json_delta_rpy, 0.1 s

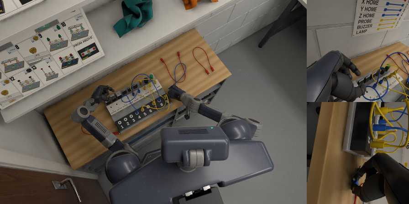R 494 -170 13, 64 -30 -71, 43 90 0, 1, tips 15 35 123, 16 58 125, 7 43 65, -10 41 58, -21 41 53. L 502 192 200, -2 -72 -69, -100 2 0, 12, tips 15 -28 124, 15 -66 125, 6 -43 74, -10 -40 66, -21 -39 59. Base. Camera -8 133 1444, 31 -10 -95, -30 -96 1

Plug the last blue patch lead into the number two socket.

{"right": {"position": {"x": 0.0, "y": 0.0, "z": 1.0}, "grip": 0.00, "thumb": {"thumb_x": 0.0, "thumb_y": 1.0, "thumb_z": -0.5}, "middle": {"middle_x": 0.1, "middle_y": 1.1, "middle_z": -1.3}, "ring": {"ring_x": -0.9, "ring_y": 0.6, "ring_z": -1.1}}}
